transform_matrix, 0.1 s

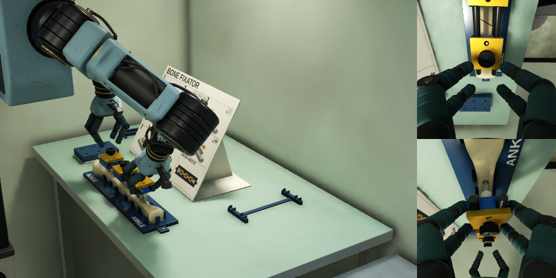R 301 -26 90, -4 59 -81, -100 -1 5, 49, tips 19 -31 131, 19 34 131, -19 28 130, -19 -29 131. L 297 188 137, -1 8 -100, -100 -1 1, 34, tips 19 25 130, 19 -25 130, -19 -24 130, -19 23 131. Base. Camera -315 -1367 795, 48 79 -37, 85 -52 0
right matrix: -0.024 -0.999 -0.044 0.301 -0.808 -0.006 0.589 -0.026 -0.588 0.050 -0.807 0.090; gripper: 0.049; thumb: 0.019 -0.031 0.131; index: 0.019 0.034 0.131; middle: -0.019 0.028 0.130; ring: -0.019 -0.029 0.131
left matrix: 0.007 -1.000 -0.006 0.297 -0.997 -0.007 0.081 0.188 -0.081 0.006 -0.997 0.137; gripper: 0.034; thumb: 0.019 0.025 0.130; index: 0.019 -0.025 0.130; middle: -0.019 -0.024 0.130; ring: -0.019 0.023 0.131
base: 0.000 0.000 0.000

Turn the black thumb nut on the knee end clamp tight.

right matrix: -0.024 -0.999 -0.044 0.301 -0.809 -0.006 0.588 -0.026 -0.588 0.050 -0.807 0.089; gripper: 0.034; thumb: 0.019 -0.029 0.131; index: 0.019 0.027 0.130; middle: -0.019 0.027 0.130; ring: -0.019 -0.027 0.130
left matrix: 0.006 -1.000 -0.006 0.298 -0.997 -0.006 0.080 0.187 -0.080 0.006 -0.997 0.123; gripper: 0.021; thumb: 0.019 0.017 0.129; index: 0.019 -0.013 0.127; middle: -0.019 -0.012 0.127; ring: -0.019 0.012 0.128
